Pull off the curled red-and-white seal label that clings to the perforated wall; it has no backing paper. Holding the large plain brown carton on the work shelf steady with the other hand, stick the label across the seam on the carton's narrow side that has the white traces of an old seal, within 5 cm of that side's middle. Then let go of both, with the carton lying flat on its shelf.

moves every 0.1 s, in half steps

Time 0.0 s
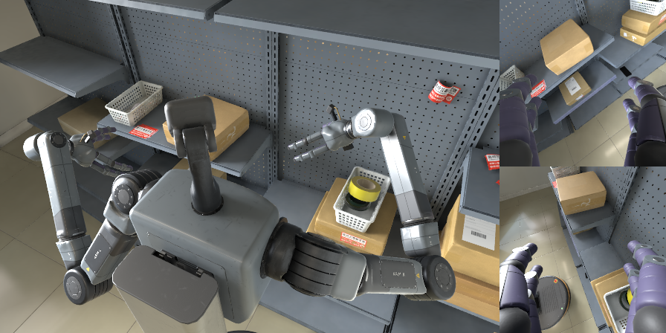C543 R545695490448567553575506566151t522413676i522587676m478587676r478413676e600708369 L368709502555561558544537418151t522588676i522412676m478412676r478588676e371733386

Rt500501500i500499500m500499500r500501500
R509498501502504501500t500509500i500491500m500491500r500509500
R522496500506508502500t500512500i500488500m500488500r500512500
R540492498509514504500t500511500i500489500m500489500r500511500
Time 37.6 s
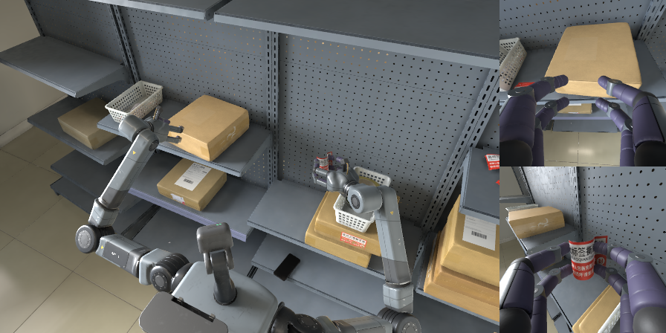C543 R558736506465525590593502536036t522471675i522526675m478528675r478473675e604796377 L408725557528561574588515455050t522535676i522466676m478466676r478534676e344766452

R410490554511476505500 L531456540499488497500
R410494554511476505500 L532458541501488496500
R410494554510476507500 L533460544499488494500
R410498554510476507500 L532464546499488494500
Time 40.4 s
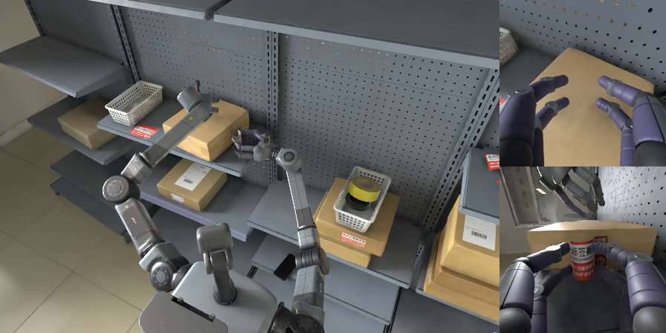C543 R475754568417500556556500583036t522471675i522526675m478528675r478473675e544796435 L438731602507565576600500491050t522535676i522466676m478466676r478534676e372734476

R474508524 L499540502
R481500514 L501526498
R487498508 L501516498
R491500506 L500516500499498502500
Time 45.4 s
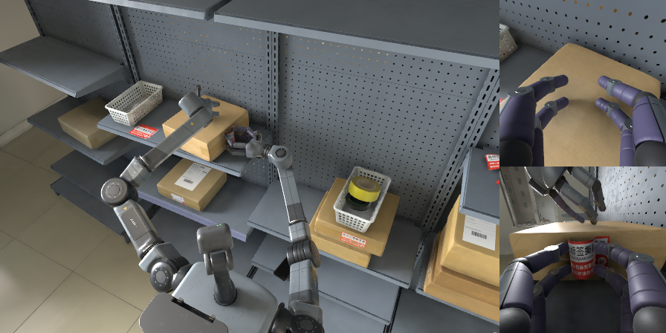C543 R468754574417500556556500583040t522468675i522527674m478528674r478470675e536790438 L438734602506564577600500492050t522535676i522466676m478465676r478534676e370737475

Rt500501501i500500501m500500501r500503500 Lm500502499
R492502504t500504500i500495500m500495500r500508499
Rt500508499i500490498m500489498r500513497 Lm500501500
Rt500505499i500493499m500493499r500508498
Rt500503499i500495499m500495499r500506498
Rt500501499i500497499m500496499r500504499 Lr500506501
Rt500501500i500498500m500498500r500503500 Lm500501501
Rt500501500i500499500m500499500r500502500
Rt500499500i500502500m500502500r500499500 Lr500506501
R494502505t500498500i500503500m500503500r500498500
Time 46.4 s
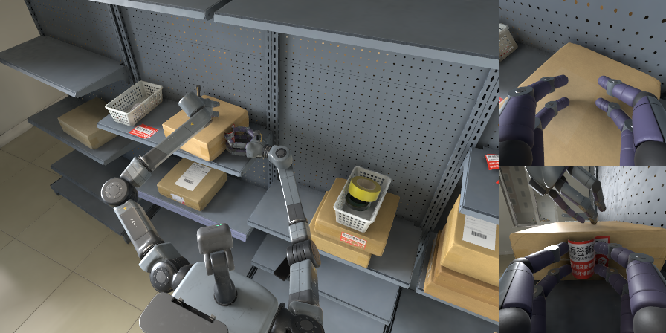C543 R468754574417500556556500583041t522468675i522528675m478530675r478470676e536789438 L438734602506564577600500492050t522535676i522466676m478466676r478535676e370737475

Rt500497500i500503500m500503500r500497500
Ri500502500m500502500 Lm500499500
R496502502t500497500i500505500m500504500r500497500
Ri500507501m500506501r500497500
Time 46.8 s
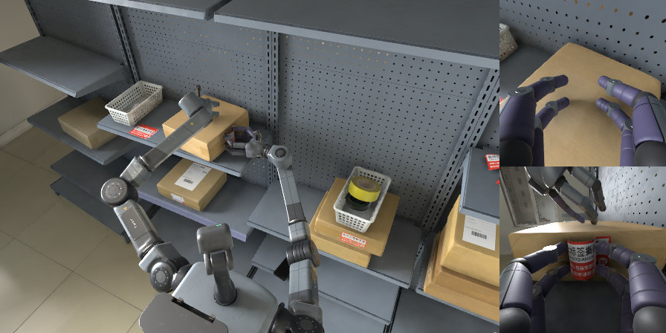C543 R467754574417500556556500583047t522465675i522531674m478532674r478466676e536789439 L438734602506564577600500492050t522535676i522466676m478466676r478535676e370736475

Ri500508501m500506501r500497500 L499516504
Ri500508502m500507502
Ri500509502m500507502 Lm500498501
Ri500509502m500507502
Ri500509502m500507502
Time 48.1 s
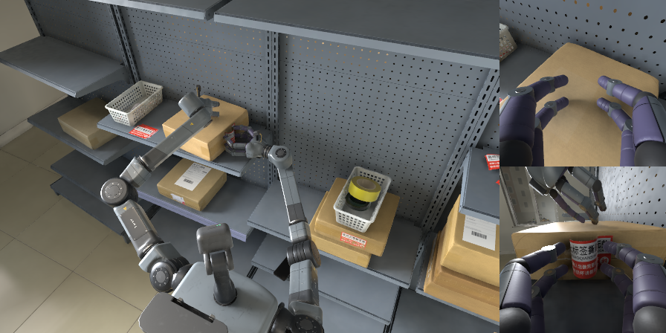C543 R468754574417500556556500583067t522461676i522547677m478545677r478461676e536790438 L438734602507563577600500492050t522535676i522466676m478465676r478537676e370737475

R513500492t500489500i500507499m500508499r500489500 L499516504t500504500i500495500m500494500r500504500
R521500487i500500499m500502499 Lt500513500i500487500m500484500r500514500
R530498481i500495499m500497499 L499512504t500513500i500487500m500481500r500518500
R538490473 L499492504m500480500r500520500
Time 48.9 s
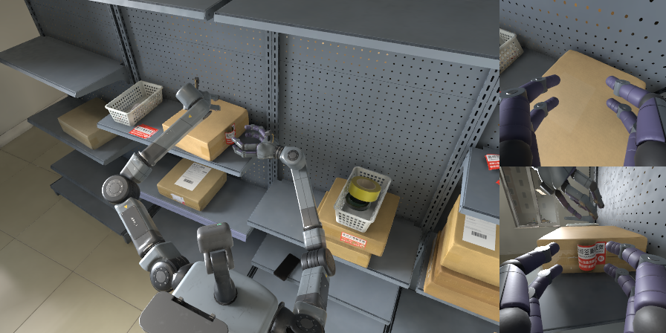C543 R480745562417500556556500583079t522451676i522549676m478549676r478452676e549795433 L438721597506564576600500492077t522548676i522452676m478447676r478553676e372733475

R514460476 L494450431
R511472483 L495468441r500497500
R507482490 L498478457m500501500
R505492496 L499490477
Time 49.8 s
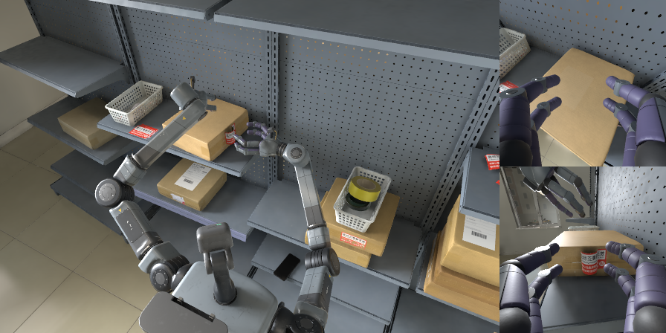C543 R482739559417500556556500583079t522451676i522549676m478549676r478452676e553794433 L436715585506564576600500492078t522548676i522452676m478451676r478549676e368732472

R499500497
R499498497
R501498498
hold
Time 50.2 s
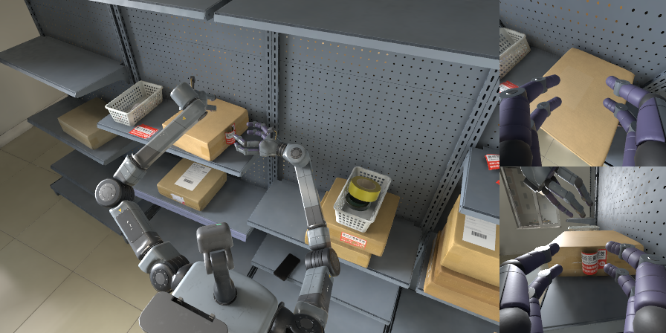C543 R482739559417500556556500583079t522451676i522549676m478549676r478452676e553794433 L436715585506564576600500492078t522548676i522452676m478451676r478549676e368732472

hold
hold
hold
hold
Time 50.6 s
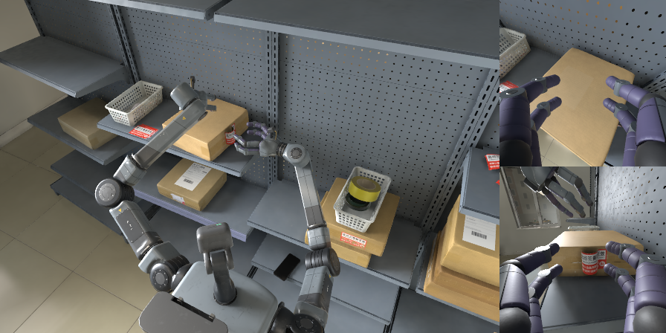C543 R482739559417500556556500583079t522451676i522549676m478549676r478452676e553794433 L436715585506564576600500492078t522548676i522452676m478451676r478549676e368732472

hold
hold
hold
hold
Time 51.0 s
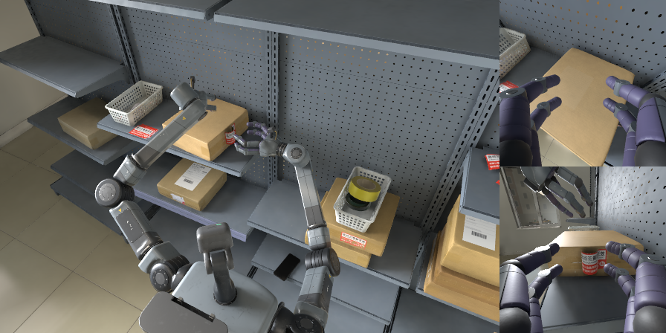C543 R482739559417500556556500583079t522451676i522549676m478549676r478452676e553794433 L436715585506564576600500492078t522548676i522452676m478451676r478549676e368732472

done
